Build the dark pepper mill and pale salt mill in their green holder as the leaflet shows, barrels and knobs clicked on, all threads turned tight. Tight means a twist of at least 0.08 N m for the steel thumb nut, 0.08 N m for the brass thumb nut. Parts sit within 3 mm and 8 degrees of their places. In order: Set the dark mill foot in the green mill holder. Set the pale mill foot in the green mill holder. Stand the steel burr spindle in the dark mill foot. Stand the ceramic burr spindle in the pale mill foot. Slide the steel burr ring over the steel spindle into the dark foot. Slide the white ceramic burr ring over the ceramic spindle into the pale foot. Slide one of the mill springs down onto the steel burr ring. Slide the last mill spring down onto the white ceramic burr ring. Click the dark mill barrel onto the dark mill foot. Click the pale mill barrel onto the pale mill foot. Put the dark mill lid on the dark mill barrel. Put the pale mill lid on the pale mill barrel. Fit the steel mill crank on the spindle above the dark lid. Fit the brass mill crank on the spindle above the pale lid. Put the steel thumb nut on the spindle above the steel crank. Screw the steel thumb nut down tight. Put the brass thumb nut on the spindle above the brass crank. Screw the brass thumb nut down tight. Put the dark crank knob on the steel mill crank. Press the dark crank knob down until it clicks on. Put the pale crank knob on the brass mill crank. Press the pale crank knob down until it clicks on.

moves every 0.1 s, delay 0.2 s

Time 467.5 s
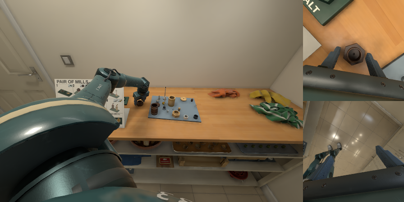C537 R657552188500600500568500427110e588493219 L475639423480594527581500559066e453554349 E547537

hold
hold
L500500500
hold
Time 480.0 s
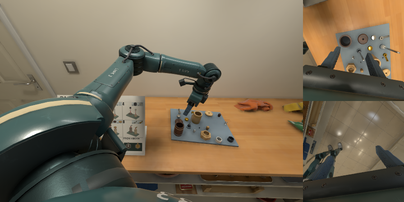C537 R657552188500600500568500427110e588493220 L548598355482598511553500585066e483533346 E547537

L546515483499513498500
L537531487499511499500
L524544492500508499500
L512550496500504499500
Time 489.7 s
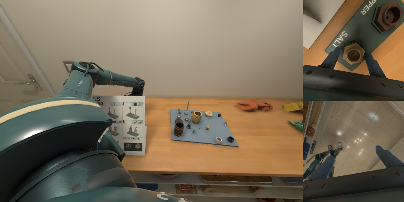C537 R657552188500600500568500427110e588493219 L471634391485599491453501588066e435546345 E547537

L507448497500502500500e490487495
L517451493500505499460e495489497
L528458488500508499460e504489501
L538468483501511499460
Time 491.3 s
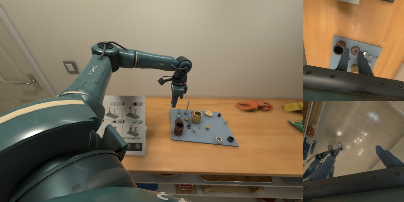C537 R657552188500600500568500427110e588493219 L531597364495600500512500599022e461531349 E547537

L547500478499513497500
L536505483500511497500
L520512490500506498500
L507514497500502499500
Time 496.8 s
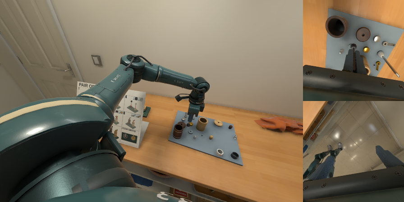C537 R657552188500600500568500427110e588493219 L550615356501600500537500593004e480541348 E547537

L449498529500499501500e457497501
L449497529500499501500e457498498
L450498529e459501496
L450498529500498500500e463501495
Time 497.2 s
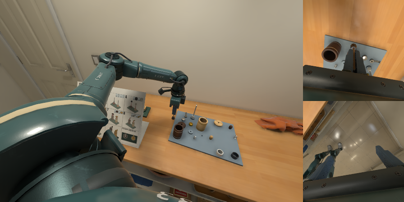C537 R657552188500600500568500427110e588492219 L529614368500600499535501594004e461540350 E547537

L450498529
L450498529
L450497529501499501500
L450497529500498501500
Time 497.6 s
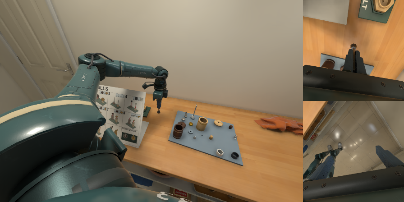C537 R657551188500600500568500427110e588492219 L505613382501600499533501594004e441541347 E547537

L450498529
L450498529500499501500
L450498529501499501500
L450498529501498500500
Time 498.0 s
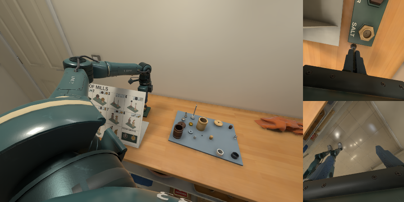C537 R657552188500600500568500427110e588492219 L487612393501600499531501595004e433542344 E547537

L450498529
L453499527500499500500
L457502524500499501500
L471509517
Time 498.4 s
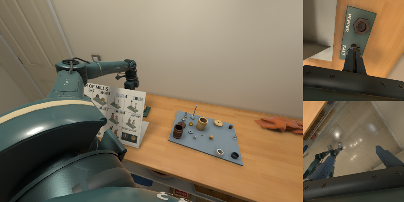C537 R657551188500600500568500427110e588493219 L463611407501600499529501596004e428544342 E547537

L486514509
L497511503e504499502
L500504500
hold
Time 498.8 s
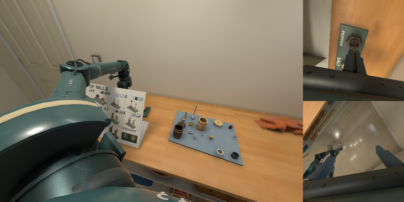C537 R657552188500600500568500427110e588493219 L455616412500600499529501596004e430545343 E547537

hold
L500507500
L499515500500500499500
L499518500
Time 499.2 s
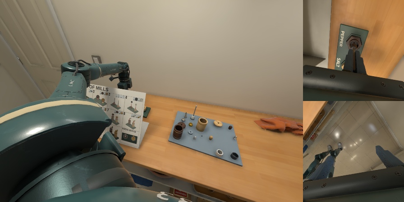C537 R657553188500600500568500427110e589493220 L455617412500600499529501596004e430546343 E547537

L500516500
L500512500
L500509500
L500507500
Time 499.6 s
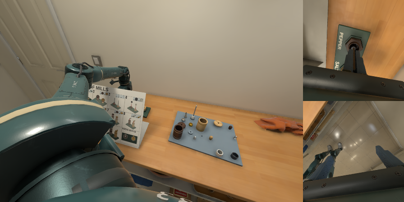C537 R657553188500600500568500427110e589493220 L455624412501600499529501596004e432548344 E547537

L500508500500500500500
hold
hold
L500505500
L500502500
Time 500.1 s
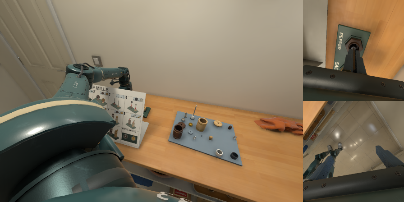C537 R657553188500600500568500427110e589493220 L455624412501600500528500596004e432548344 E547537

hold
hold
hold
hold
hold
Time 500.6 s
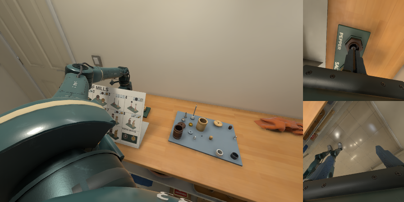C537 R657553188500600500568500427110e589493220 L455624412501600500528500596004e432548344 E547537

hold
L501503500
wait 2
L500502499
hold
L499503499
L499502500
hold
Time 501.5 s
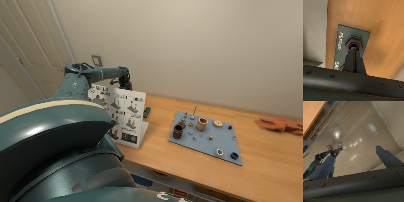C537 R657553188500600500568500427110e589493220 L455624412501600500529500596004e431548344 E547537

L499503501
hold
L500502502
hold
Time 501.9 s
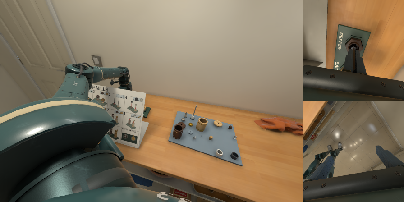C537 R657553188500600500568500427110e589493220 L455624412502600499529500596004e432548344 E547537

L501503500
hold
L499501499
L499501500
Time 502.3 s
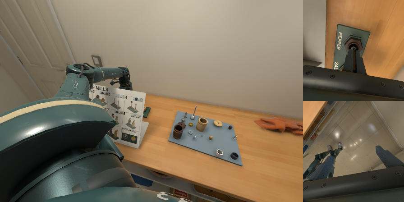C537 R657553188500600500568500427110e589493220 L455625412501600500529500596004e432548344 E547537

L499502500500500500500
L500503500
L500503500501500499500
L500502500
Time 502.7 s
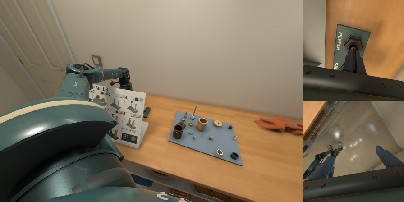C537 R657553188500600500568500427110e589493220 L455626412502600500529500596004e432548344 E547537

L500503500
hold
L501504500
L501504500500500499500
L501503500
hold
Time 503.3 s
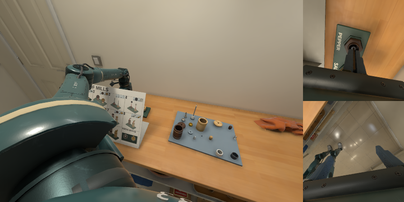C537 R657553188500600500568500427110e589493220 L455626412502600501529499596004e431548344 E547537

L501503500500500500500
L500501501
hold
hold
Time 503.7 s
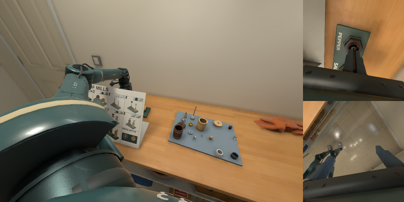C537 R657553188500600500568500427110e589493220 L455626412502600501528498596004e431548344 E547537

hold
hold
L500501500500500500517
L500500500499500500500
L500493500
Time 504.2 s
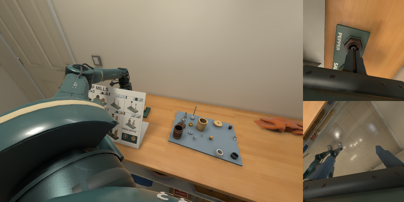C537 R657553188500600500568500427110e589493220 L455626412503600501528498596008e431548344 E547537

L501482500499500500500
L501468500
L501458500
L504451499500502500500
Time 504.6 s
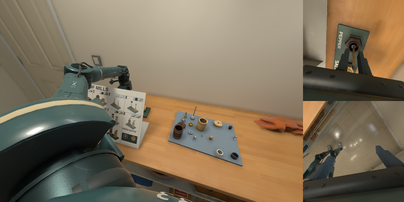C537 R657553188500600500568500427110e589493220 L455621412503600499529500596021e431548343 E547537

L510449497500504501500
L521455495500509501500
L533464492500513502500
L541479490500517502500
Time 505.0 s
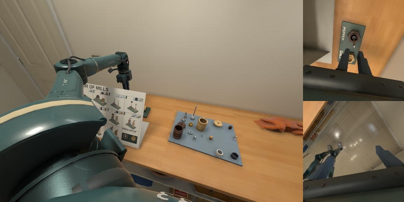C537 R657553188500600500568500427110e589493220 L458600411502600500532500595021e428543342 E547537

L544492489501518502500
L544501488501519502500
L544504488501519502500e517495506
L544505489501519501500e520494507
